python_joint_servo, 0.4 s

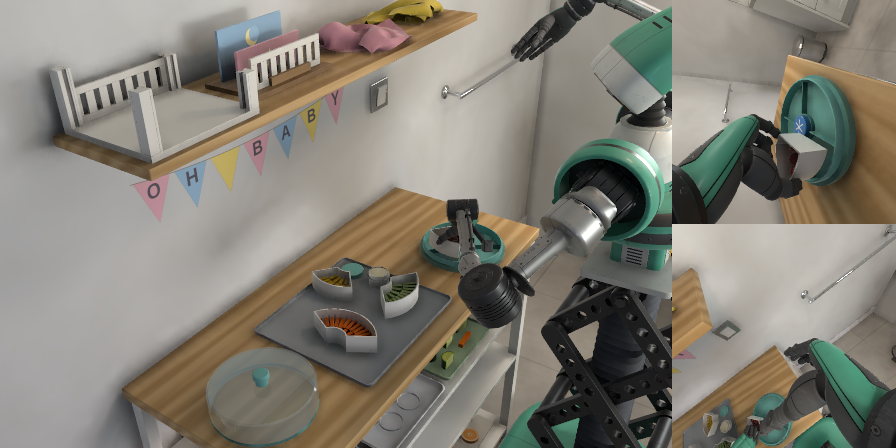R joints 29 108 15 118 -66 74 -76, 403 -269 494, 33 73 -60, 66 -63 -41, 96, tips 15 -12 123, 21 106 124, 4 106 125, -13 107 122, -28 104 102. L joints 37 56 -56 124 61 -41 -56, 425 61 82, 61 -11 -79, 17 99 -1, 42, tips 16 -9 124, 15 -87 126, 6 -45 63, -10 -42 56, -22 -41 51. Torso joints 315. Base. Camera -252 1417 1007, 53 -68 -51, -80 -59 -4
right.servo_j([0.502, 1.876, 0.264, 2.067, -1.151, 1.290, -1.323])
right.gripper.move(0.096)
right.move_thumb(0.015, -0.012, 0.123)
right.move_index(0.021, 0.106, 0.124)
right.move_middle(0.004, 0.106, 0.125)
right.move_ring(-0.013, 0.107, 0.122)
right.move_little(-0.028, 0.104, 0.102)
left.servo_j([0.638, 0.980, -0.969, 2.173, 1.058, -0.718, -0.970])
left.gripper.move(0.042)
left.move_thumb(0.016, -0.009, 0.124)
left.move_index(0.015, -0.087, 0.126)
left.move_middle(0.006, -0.045, 0.063)
left.move_ring(-0.010, -0.042, 0.056)
left.move_little(-0.022, -0.041, 0.051)
torso.move(0.315)
base.move(0.000, 0.000, 0.000)

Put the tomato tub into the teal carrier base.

right.servo_j([0.504, 1.876, 0.263, 2.067, -1.152, 1.291, -1.322])
left.servo_j([0.681, 0.954, -0.978, 2.132, 1.142, -0.774, -1.016])
left.gripper.move(0.027)
left.move_thumb(0.016, -0.027, 0.122)
left.move_index(0.016, -0.069, 0.124)
left.move_little(-0.021, -0.041, 0.051)
